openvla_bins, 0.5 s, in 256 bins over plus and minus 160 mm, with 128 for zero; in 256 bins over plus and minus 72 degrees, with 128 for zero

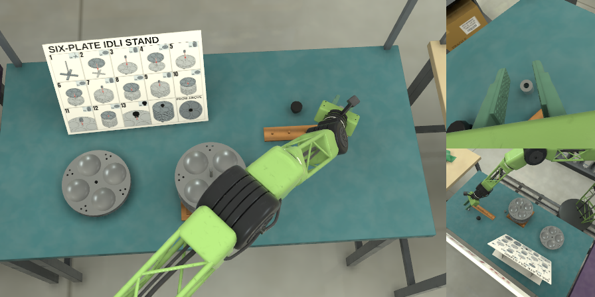R 359 -141 1592, 37 -50 78, 89 42 -15, 34. Base. Camera 1497, 1 -36 -93

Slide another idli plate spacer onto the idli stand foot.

128 130 135 128 128 128 83 128 128 128
